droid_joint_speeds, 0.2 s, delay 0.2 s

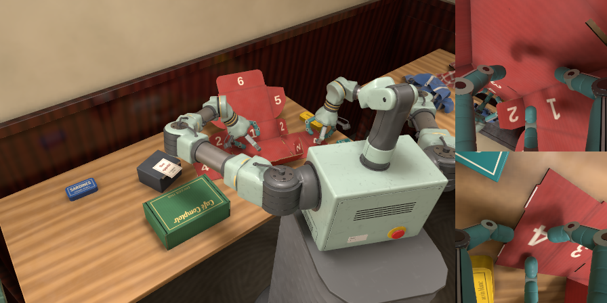R joints 82 29 -93 76 -110 87 101, 572 -132 787, -3 22 -97, -15 96 23, 46, tips 0 -32 132, 26 16 133, -26 15 133. L joints 83 43 -97 83 -82 66 87, 558 150 820, 2 -57 -82, 24 80 -55, 73, tips 0 43 146, 39 -23 147, -39 -23 147. Torso joints 285. Base. Camera -541 458 1796, 73 -14 -67, -18 -98 0

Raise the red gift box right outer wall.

[0.02, -0.05, -0.03, -0.04, 0.00, 0.04, 0.01, 0.68, 0.000, 0.000, 0.000, 0.000, 0.000, 0.000, 0.000, 0.000, 0.000, 0.00, 0.00, 0.00, 0.00, 0.00, 0.00, 0.00, 0.40, 0.000, 0.000, 0.000, 0.000, 0.000, 0.000, 0.000, 0.000, 0.000, 0.000, 0.000, 0.000, 0.00]
